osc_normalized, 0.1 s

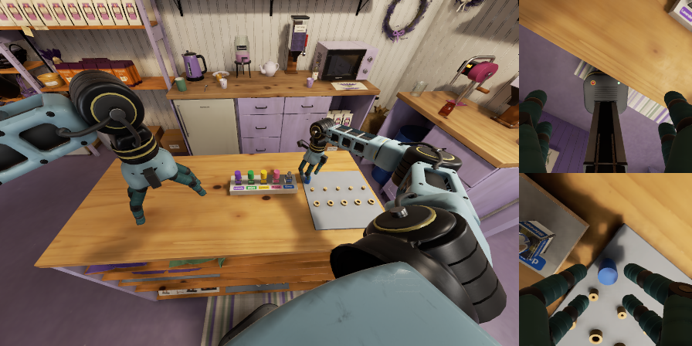R 436 -512 78, 0 1 -100, 13 -99 -1, 35, tips 18 -26 131, 19 26 131, -19 26 131, -19 -26 131. L 409 8 313, 0 0 -100, 0 -100 0, 112, tips 19 66 131, 19 -66 131, -19 -66 131, -19 66 131. Head -33 47. Camera 112 -38 637, 57 -37 -73, -54 -84 0

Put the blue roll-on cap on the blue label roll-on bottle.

[0.000, 0.000, 0.000, 0.000, 0.000, 0.000, 0.36, 0.000, 0.000, 0.000, 0.000, 0.000, 0.000, 0.000, 0.000, 0.000, 0.000, 0.000, 0.000, 0.000, 0.000, 0.000, 0.000, 0.000, 0.000, -1.00, 0.000, 0.000, 0.000, 0.000, 0.000, 0.000, 0.000, 0.000, 0.000, 0.000, 0.000, 0.000, 0.000, 0.000]
